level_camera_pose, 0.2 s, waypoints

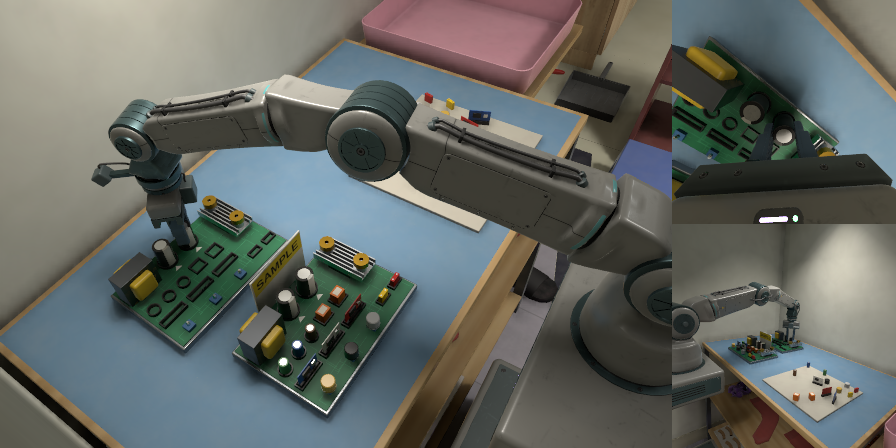R -314 720 618, -1 100 1, -15 -1 99, 28. Base. Camera 774, -5 76 65, 100 6 0
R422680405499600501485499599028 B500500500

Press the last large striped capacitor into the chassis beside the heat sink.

R422680405499600500485499599038
